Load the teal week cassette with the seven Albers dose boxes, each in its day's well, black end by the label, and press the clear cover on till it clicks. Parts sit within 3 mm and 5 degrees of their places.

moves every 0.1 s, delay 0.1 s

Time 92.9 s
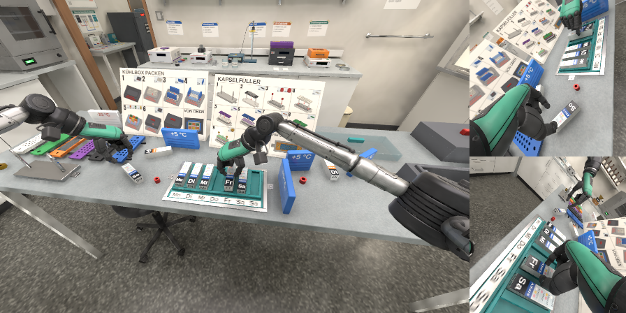C541 R491605350500600508401499511011t515530624i516565625m507545563r490542556l478542551e580563293 L401595360500600499420500440017t515476624i515431625m507457574r490460566l478461559e377543266 E503536

R499504497500500500500
R500504498498499501500
R501505500496500501500
R500505502495500501500
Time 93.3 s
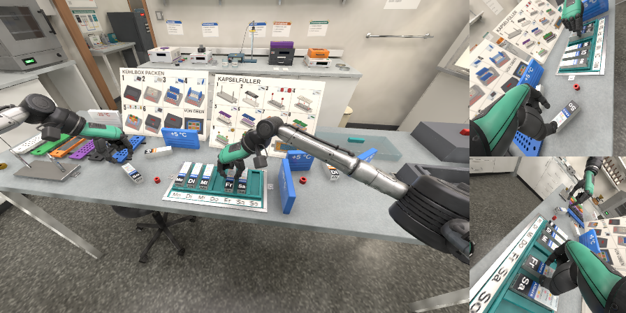C541 R491607350499600506401499512011t515530624i516565625m507545563r490542556l478542551e580565292 L401595360500600499420500440017t515476624i515431625m507457574r490460566l478461559e377543266 E503536

R500505502495500500500
R500503501
hold
hold
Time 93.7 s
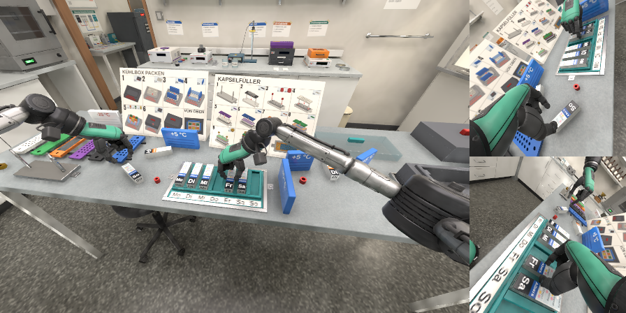C541 R491609350499600502401499512011t515530624i516565625m507545563r490542556l478542551e578565293 L401595360500600499420500440017t515476624i515431625m507457574r490460566l478461559e377543266 E503536

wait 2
Rt501506499i501493499 Lt500506500i500494500
Rt500501500i500500501
Rt500499500i500501500
Rt500499500i500502500
Rt500498500i500501499
